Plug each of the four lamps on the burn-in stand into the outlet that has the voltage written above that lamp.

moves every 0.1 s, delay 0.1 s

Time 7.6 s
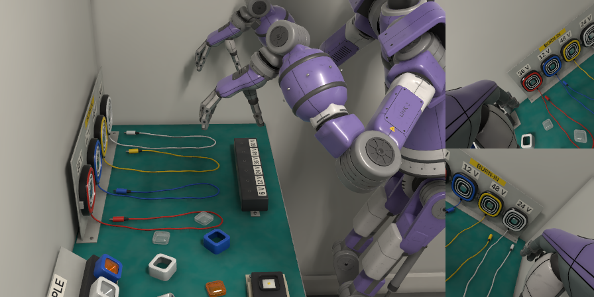C531 R504671657500600500400500503096t515488623i521606624m504606625r487607622e577677672 L513649533500600500600500497096t515512623i521394624m504394625r487393622e574641481

hold
Lm500502500
Li498500500m500519499r500511501
Li496500500m500544485r500542494
Li495500500m501556462r502564467
Lm502542456r503552448
Li498500500m502519468r503525455
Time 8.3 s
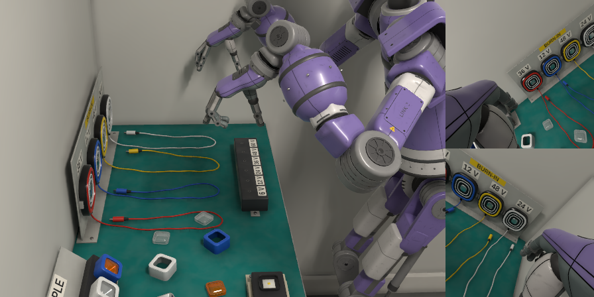C531 R504671657500600500400500503096t515488623i521606624m504606625r487607622e577677672 L513649533500600500600500497076t515512623i517395624m505447600r488449604e574641481

Lr501504475
Lm501501493
Li499501500m500500495r500499496
R499506497500499503500 Lt500494501i499506501
R498514493499498507500 Lt500489501i500511501
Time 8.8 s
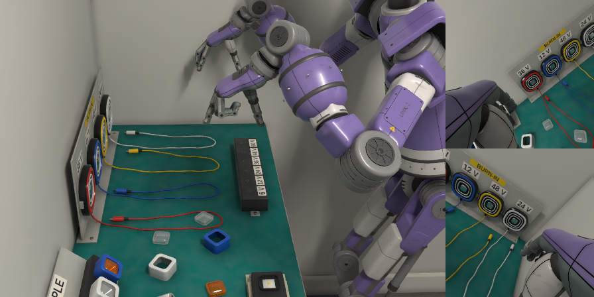C531 R504671657500600500400500503096t515488623i521606624m504606625r487607622e577677672 L513649533500600500600500497071t515512623i515396624m506456575r490460567e574641481

R497523488498496511500 Lt500488501i500514501
R497530485498495515500 Lt500487500i500513500
R499532483497495517500 Lt500487500i500513500
R503532482497494518500 Lt500487500i500512500
R507528483498495518500 Lt500487500i500513500
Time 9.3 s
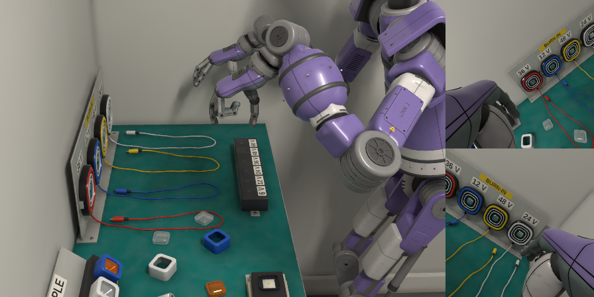C531 R502685650476597495403476496096t515488623i521606624m504606625r487607622e594686668 L513649533500600500600500497041t515493624i515416625m506456574r490459566e574641480

R512524483498496519500 Lt500488500i500512500
R518519484497497519500 Lt500490500i500512500
R522514486497497519500 Lt500491500i500505500
R526509488498497519500 Lt500492500i500505500
R530505488498498519500 Lt500496499i500507499r500500499
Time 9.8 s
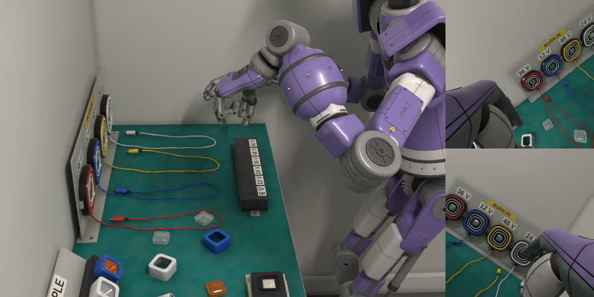C531 R510695641445583489417444491096t515488623i521606624m504606625r487607622e623692662 L513649533500600500600500497018t515477624i515431625m506457574r490459566e574641480

R534501489498499519500 Lt501483495i503522494m500500497r500500497
R537497490498499519500 Lt500499500i500502500m500500501r500501500
R541492492498500519500 Lt501488497i501508497m500500499r500500499
R545487493498501518500 Lt499507502i498488503m500500502r500500502
R548484494499501518500
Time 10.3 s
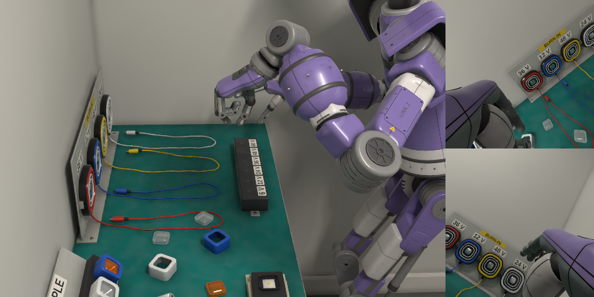C531 R529693636421559486441419492096t515488623i521606624m504606625r487607622e652684659 L513649533500600500600500497000t516465622i516444623m506456574r490460565e574641480

R547481495499501517500 Lt499508502
R540483496499501515500
R531486497499501512500
R519491498499501508500
R507497499
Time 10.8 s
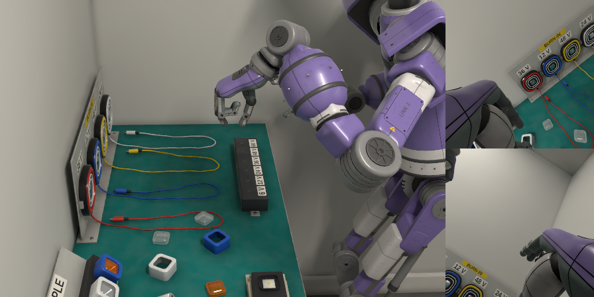C531 R550684634408536487464407495096t515488623i521606624m504606625r487607622e671669658 L513649533500600500600500497012t515473624i515434625m506456575r490460566e574641480

hold
hold
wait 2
B500500499
B500502492
B500506480
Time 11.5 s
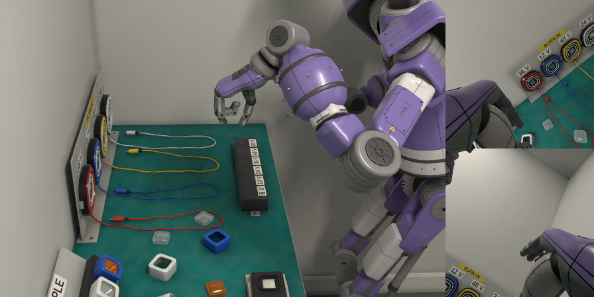C531 R551683634407535487466406496096t515488623i521606624m504606625r487607622e672668658 L513649534500600500600500497012t515473624i515434625m506456575r490460566e574641481

B499511466
B499515454
B500517444
B500520435
B500522429
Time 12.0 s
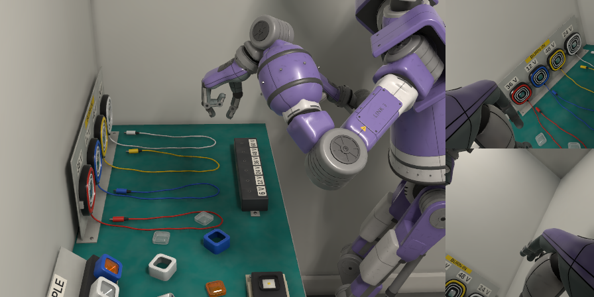C531 R559683638406534502466406501096t515488623i521606624m504606625r487607622e681668645 L505648545500600500598500481012t515473624i515434625m506456575r490460566e560641482

B500523425
B500523424
B500522424
B500521429
R500500501 B500520435
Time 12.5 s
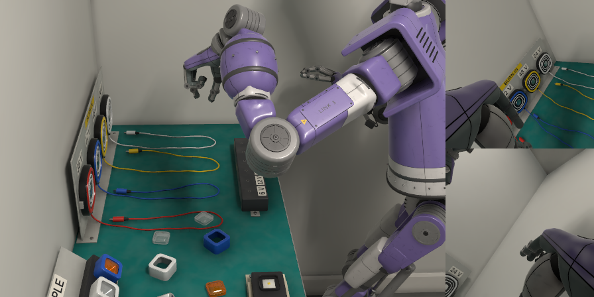C531 R573683643410535528467406510096t515488623i521606624m504606625r487607622e692668616 L495649568500600500589500455012t515473624i515434625m506456575r490460566e531641492

B500517445
B500514454
B499510467
B499506481
hold
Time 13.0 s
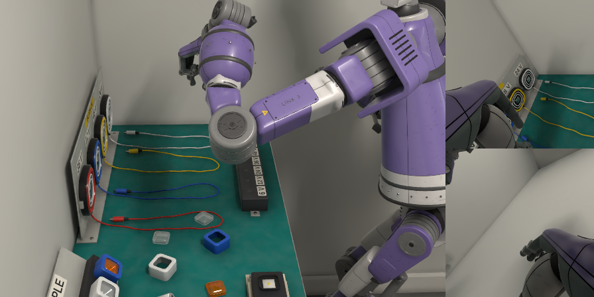C531 R582683643417535543469406516096t515488623i521606624m504606625r487607622e695668593 L492649583500600500580500440012t515473624i515434625m506456575r490460566e513641504

hold
hold
hold
hold
hold
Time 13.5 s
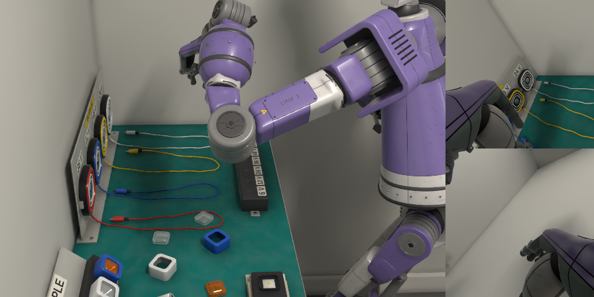C531 R582683643417535543469406516096t515488623i521606624m504606625r487607622e695668592 L493649583500600500580500440012t515473624i515434625m506456575r490460566e512641504

R500503500 L500503500
R501509500499500499500e499504499 L500510501499500499500e498510502
R501515499e499508499 L499517501e495518504
R500520499e499513500 L500522500e494526504
R500523500e497516501 L500523499500500500500e495527502
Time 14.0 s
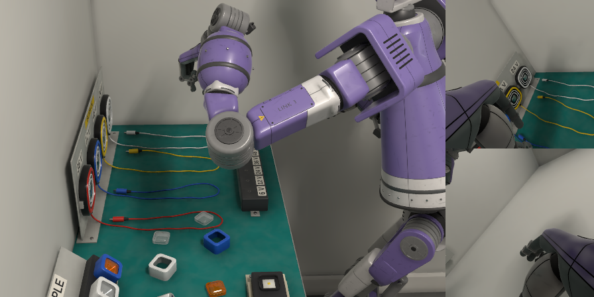C531 R583688643417536543468407517096t515488623i521606624m504606625r487607622e694670592 L492654583501600499580499440012t515473624i515434625m506456575r490460566e511645505

R500525500500500500500e497517501 L500525500e496526500
R500524500e498517501 L500523500e496524500
R500520500e498517501 L500520500e496523501
R500520501e498517501 L500520500e496523502
R500518501e498517501 L500518500e496521502
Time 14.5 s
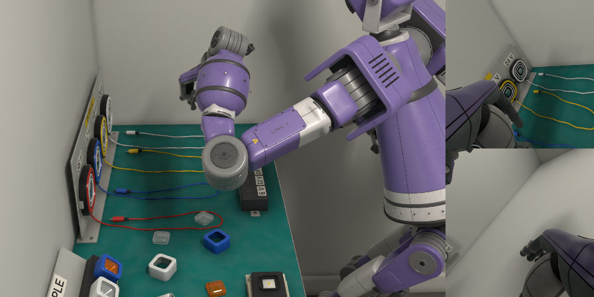C531 R583701643417536543468407517096t515488623i521606624m504606625r487607622e693679592 L493667583501600499580498439012t515473624i515434625m506456575r490460566e509659505

R500519500e499517501 L500518500e496521501
R500520500e499518500 L500519500e497522501
R500520500501500501500e498518500 L500519500e498521501
R500518500e498517501 L501518500e498519500
R499517500e499516501 L501517500e498518500
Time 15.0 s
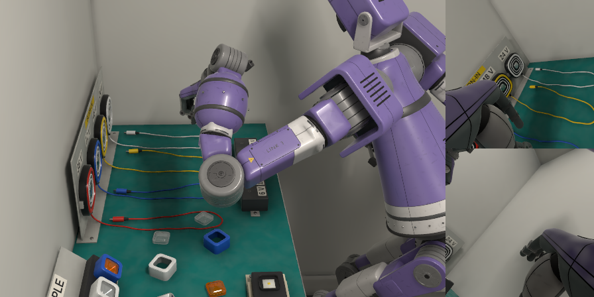C531 R583712643417535543469406516096t515488623i521606624m504606625r487607622e692688592 L493678583501600499580499439012t515473624i515434625m506456575r490460566e507670506

R499517500e499516500 L500517500e498519500
R500517500e499515500 L499517500501500501500e498518500
R500520500e499517500 L500520500e499520499
R500520500e499518501 L500520500e498520499
R500520501e498518501 L500519500e498519500
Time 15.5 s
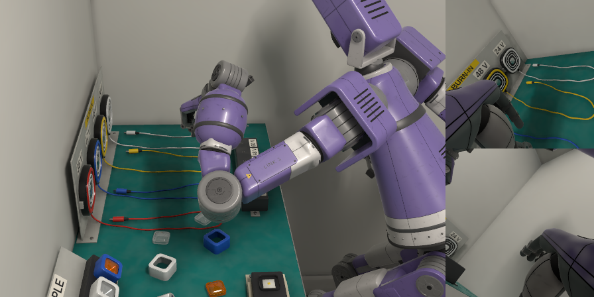C531 R582722643417535543469406517096t515488623i521606624m504606625r487607622e692697593 L493687583500600500580500439012t515473624i515434625m506456575r490460566e507680506

R500517501e499517500 L500516500e497517501
R500513500e499514499 L500512500e497515502
R500506500 L500506500
R500501500500500501500
hold
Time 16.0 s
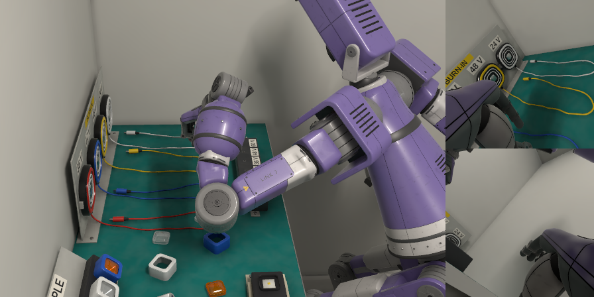C531 R582728643417535543469406516096t515488623i521606624m504606625r487607622e691704593 L493693583500600500580500439012t515473624i515434625m506456575r490460566e505688507

R499501500500500500500 L500502500500500500500
R499501500
R500501500
Le500491494
Le500479486
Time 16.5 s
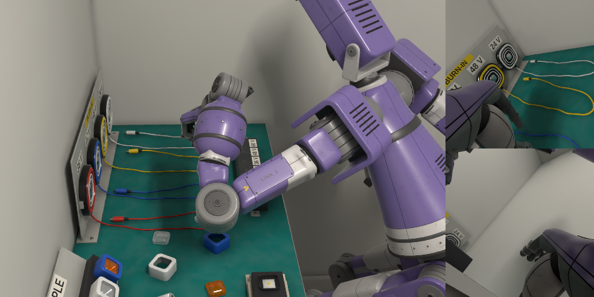C531 R582728643417534543470406516096t515488623i521606624m504606625r487607622e691705593 L493694583500600500580500439012t515473624i515434625m506456575r490460566e505688506

Le501472482
Le503471482
Le503475487
Le503477489
Le503480491
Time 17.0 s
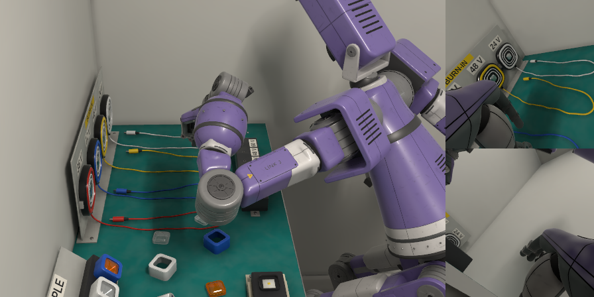C531 R582728643417535543470406516096t515488623i521606624m504606625r487607622e691705593 L493694583500600500580500439012t515473624i515434625m506456575r490460566e506675499

Le503483493
Le503484494
hold
hold
hold
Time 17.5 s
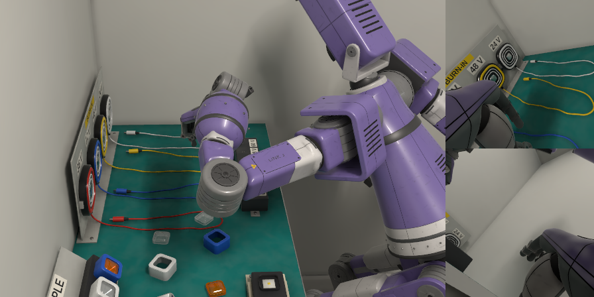C531 R582728643417535543470406516096t515488623i521606624m504606625r487607622e691705593 L493694583500600500580500439012t515473624i515434625m506456575r490460566e507667495

hold
L493503508498503503500
L485507517496506507500e489504517
L479510525495509509500e486507524
L476511529494511510500
L475513530493511511500
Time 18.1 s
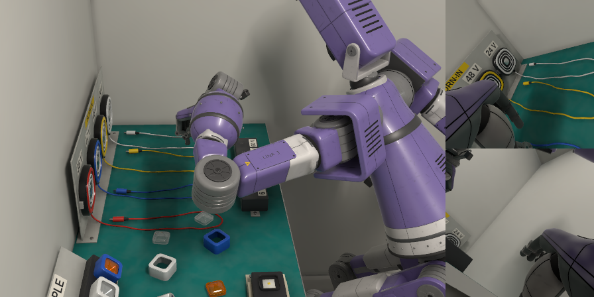C531 R582728643417535543470406516096t515488623i521606624m504606625r487607622e691705593 L487696589492600496574503433012t515473624i515434625m506456575r490460566e503669502

L474513530493511512500
L475513530494511512500
L474513531494512512500
L474513530494512512500
L473513530493512512500
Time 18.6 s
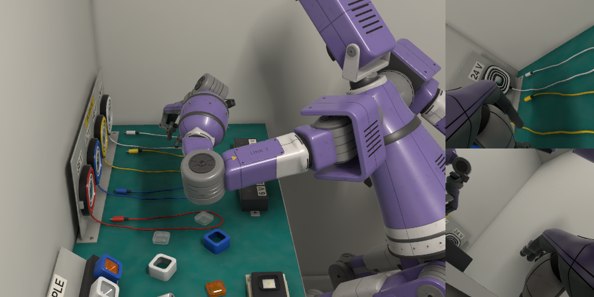C531 R582728643417535543469406516096t515488623i521606624m504606625r487607622e691705593 L472702605470595487558507419012t515473624i515434625m506456575r490460566e497675518

L474513530493511512500e495504525
L474513530494512512500
L474513530494512512500
L474513530494512511500
L474513529494511511500
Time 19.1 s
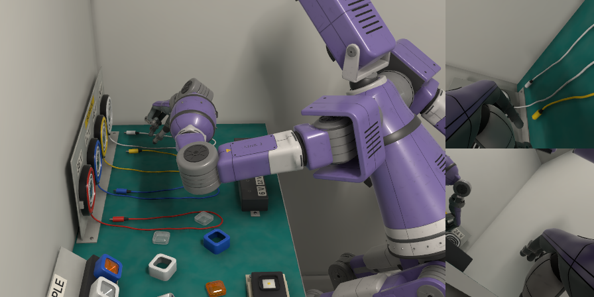C531 R582728643417535543469406516096t515488623i521606624m504606625r487607622e691705593 L457709621448584484537506407012t515473624i515434625m506456575r490460566e495678532

L476512527494511511500
L480510523495509509500
L484508518497507507500
L490505510498505505500
L497502503500502502500
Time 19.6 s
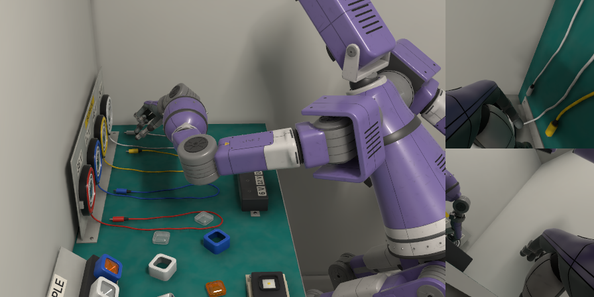C531 R582728643417535543469406516096t515488623i521606624m504606625r487607622e691705593 L444715634432572486520500402012t515473624i515434625m506456575r490460566e495681544

hold
L500500500
L499502500
L498511501e500501502
L497521502
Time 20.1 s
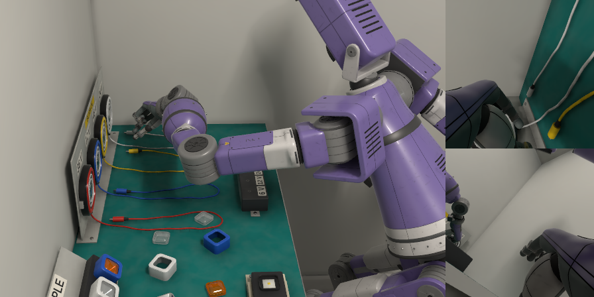C531 R582728643417535543470406516096t515488623i521606624m504606625r487607622e691705593 L443715635430571487518500402012t515473624i515434625m506456575r490460566e495681545

L496525503
L496524503
L497520501
L499515500t500498500i500502500
L500513500t500495500i500505500
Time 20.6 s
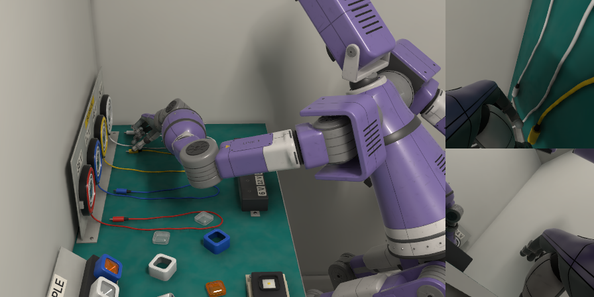C531 R582728643417535543469406516096t515488623i521606624m504606625r487607622e691705593 L441727636430571487518500402012t515473624i515434625m506456575r490460566e496685547

L500511500
L500508500t500496500i500505500
L500504500499500499500t501496500i501505500
Li501506500
Lt501496500i501507500
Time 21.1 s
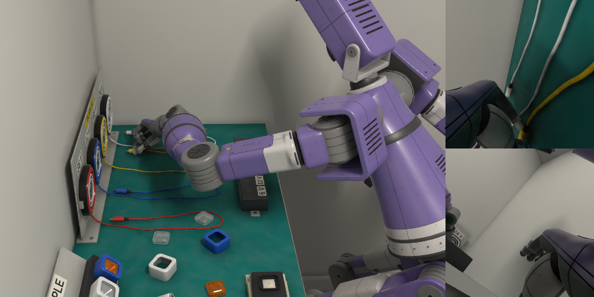C531 R582728643417535543470406516096t515488623i521606624m504606625r487607622e691705593 L441730637430570488518501402005t515468624i515439626m506457575r490460566e497687547

Lt500499500i500503499
L500504498t501494498i502508497m500500499r500500499
L500500498t501488496i502513495m500500497r500500497
L501494499t502486495i503517494
L501489499501499498500m500500497r500500497
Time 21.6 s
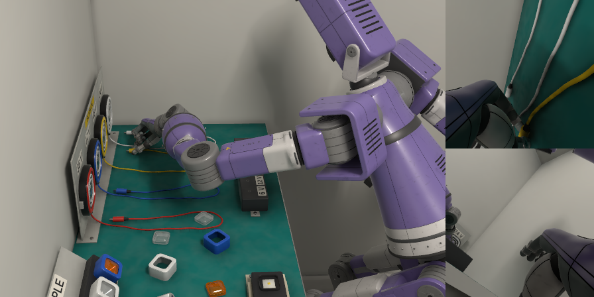C531 R582728643417535543470406516096t515488623i521606624m504606625r487607622e691705593 L441730637430571487518500402001t515465624i516441626m506456574r490460565e497687547

L502486499502499497500t501491497i502511496m500500497r500500497
L503484499503498494500t500494499i501507498m500500497r500500497
L505483499505496492500m500500497r500500497
L506481498506495489500m500500497r500500497
L507479498507495487500t500493498m500500497r500499498e497488495
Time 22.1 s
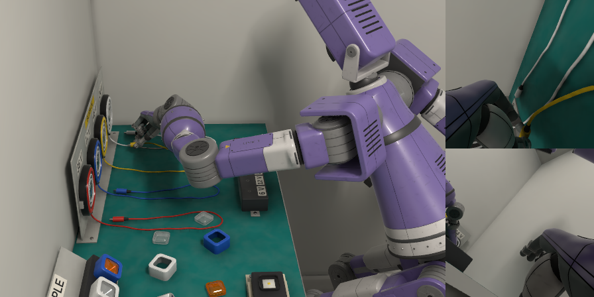C531 R582728643417535543470406516096t515488623i521606624m504606625r487607622e691705593 L443723636437577488522503402002t515467624i516442626m506456569r490459561e496684546

L508478498508495487500e497488494
L508480498508495488500
L506483498506495490500
L504487499504496492500
L503493499503498495500
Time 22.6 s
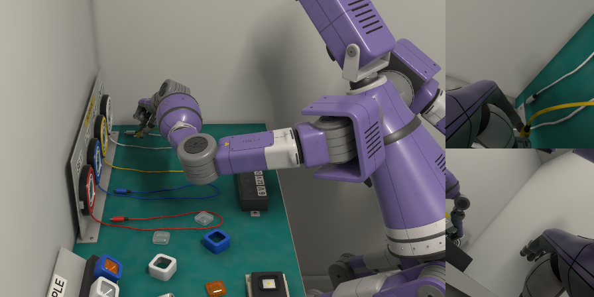C531 R582728643417535543470406516096t515488623i521606624m504606625r487607622e691705593 L448713635456590495532510406002t515466624i516442626m506456566r490459558e495679543

hold
L500500500
hold
L501499500500500499500t501491497i502508497m500500499
L507495499502499496500t501488496i502511496m500499498r499499499
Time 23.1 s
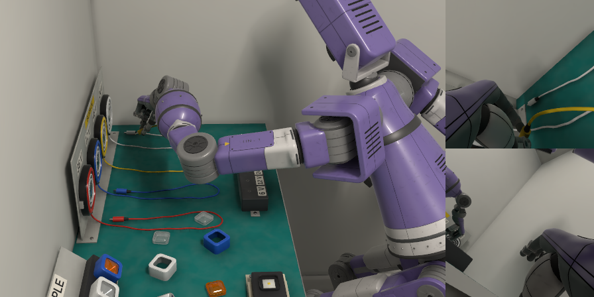C531 R582728643417535543470406516096t515488623i521606624m504606625r487607622e691705593 L449711635460592496534511407002t515466624i516442626m506456566r490459558e494679542

L513489497505497492500r499499498
L519485495507495489500t501488496i501512496m500499498
L522483494508494486500r500499498
L524483494508494485500i502512496
L524484494509494485500m500500499
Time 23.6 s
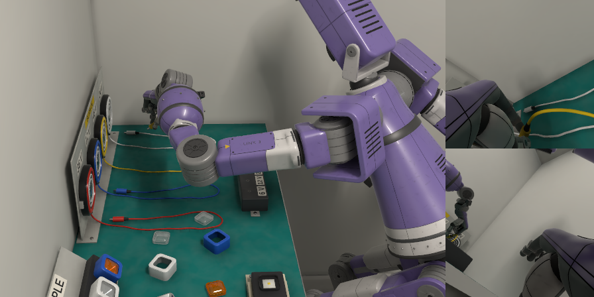C531 R582728643417535543470406516096t515488623i521606624m504606625r487607622e691705593 L458705633478597505544514411002t515465624i516442626m507455564r489457556e494678539

L524485495509494484500
L523487494509494484500e500497487
L522489495509494485500e501499486
L523489494509494485500
L527489494509494485500
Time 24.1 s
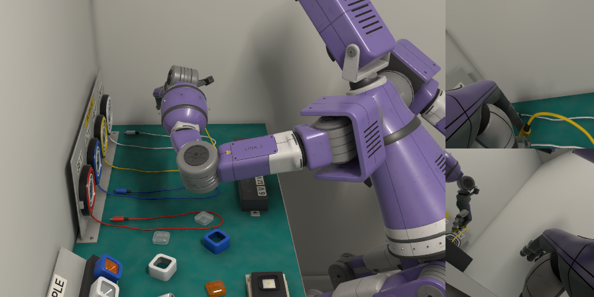C531 R582728643417535543470406516096t515488623i521606624m504606625r487607622e691705593 L472697631504598521558515420002t515465624i516442626m507455563r490457556e495678531

L531490493508494485500
L539492491508494485500
L547494490509494485500
L550500490509494485500t501487496i502514495
L549505490509495484500t502485495i503516494e508506477
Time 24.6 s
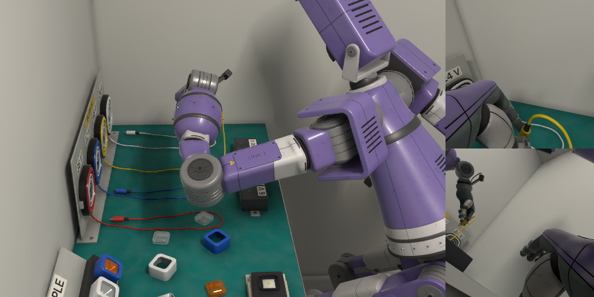C531 R582728643417535543470406516096t515488623i521606624m504606625r487607622e691705593 L493693627526589538570510429002t515465624i516442626m507455563r490457556e497681522

L546511490509495484500t502482494i503519493
L543514490508494485500t502480492i504521491
L536519492507495487500t502481494i503518493
L528523495505497491500t501488496i502511496
L520527496503498495500
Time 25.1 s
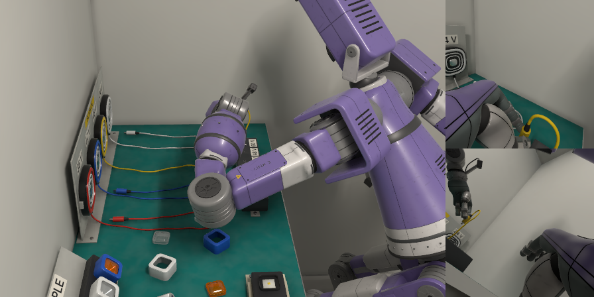C531 R582728643417535543470406516096t515488623i521606624m504606625r487607622e691705593 L516700623542573554578501437001t515465624i516443626m507455563r490457556e502686511

L515529497
L510528498500500499500i502512496
L505522500
L502513500
L501505500
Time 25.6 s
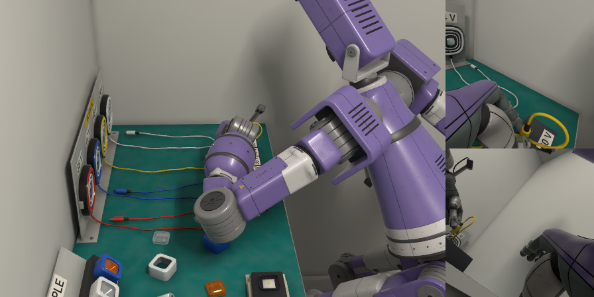C531 R582728643417535543469406516096t515488623i521606624m504606625r487607622e691705593 L522713622544571555579500438002t515465624i516442626m507455563r490457556e507693507

hold
hold
L499503498
L498506497
L499506497499500500500
L500505499
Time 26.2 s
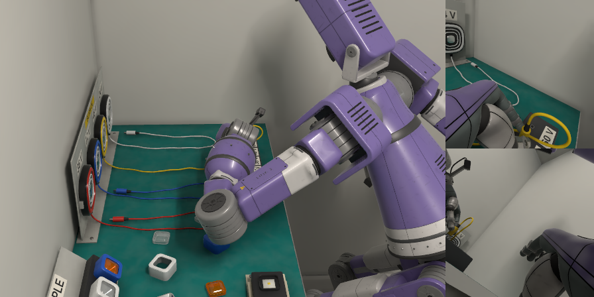C531 R582728643417535543469406516096t515488623i521606624m504606625r487607622e691705593 L522715622544571555579500438002t515465624i516442626m507455563r490457556e508694506

L500504500
L500504500
L500504500501500500500
L500504499501500501500
L501505499501500502500t501486496i502515495
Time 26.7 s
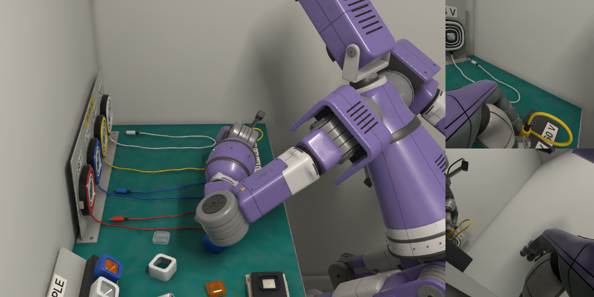C531 R582728643417535543470406516096t515488623i521606624m504606625r487607622e691705593 L522717621544571555578500438002t516465624i516442626m507455563r490457556e508694505

L501506499501500502500t501484494i503518493
L501506499501500502500t501481493i504520492
L501506499t501479492i504522491
L501505499500500500500t501477491i503524489
Lt501476490i501526488
